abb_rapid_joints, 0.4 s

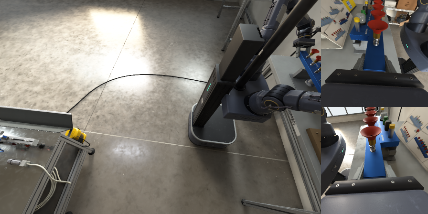R joints 42 29 27 107 28 63 56, 415 -167 76, 0 87 -50, 100 0 -1, 50. L joints 66 38 47 95 11 74 64, 415 266 76, 0 -87 -49, -100 0 0, 50. Torso joints 480. Base. Camera -496 -663 735, -7 49 -87, 99 13 0
T_ROB_R: MoveAbsJ [42.2,29.5,26.7,106.9,28.4,62.5,56.1], vmax, fine, tool0;
T_ROB_R: g_MoveTo 49.9;
T_ROB_L: MoveAbsJ [66.2,37.7,47.5,95.2,10.8,74.0,64.1], vmax, fine, tool0;
T_ROB_L: g_MoveTo 49.9;
Set_torso [480.0];
Set_base [0.0,0.0,0.0];

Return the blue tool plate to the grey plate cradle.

T_ROB_R: MoveAbsJ [42.4,29.7,26.5,106.9,28.1,61.7,55.0], vmax, fine, tool0;
T_ROB_R: g_MoveTo 39.9;
T_ROB_L: MoveAbsJ [66.1,39.5,46.6,95.5,10.8,72.8,63.4], vmax, fine, tool0;
T_ROB_L: g_MoveTo 39.9;
